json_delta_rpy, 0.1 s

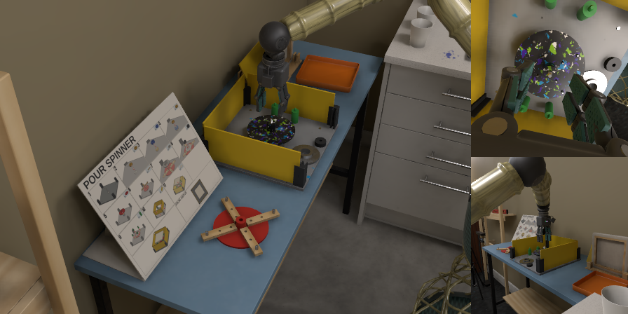R 802 -80 132, 0 0 -100, -100 4 0, 56. Base. Camera 331 1327 1173, 30 -71 -64, -92 -38 -1

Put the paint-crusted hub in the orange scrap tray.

{"arm": {"rotation": {"roll": 0.2, "pitch": 0.3, "yaw": 0.1}}}
